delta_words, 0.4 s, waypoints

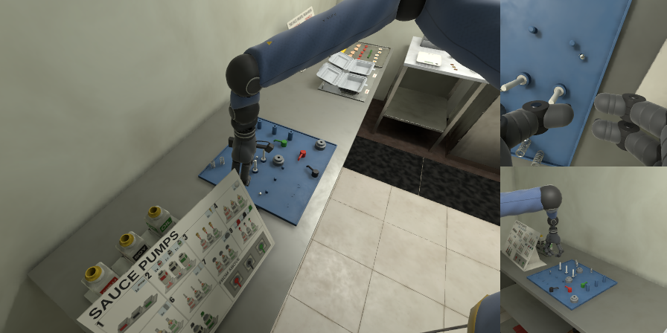R -13 614 523, 0 100 1, -28 1 -96, 19, tips 0 -22 158, 15 20 160, -15 20 160. Base. Camera 729, 0 74 67, 100 -1 0

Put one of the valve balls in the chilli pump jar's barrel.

R right 43 down 46 near 3 cw 11 open 1t500500500i500500500m500500500 B500500500
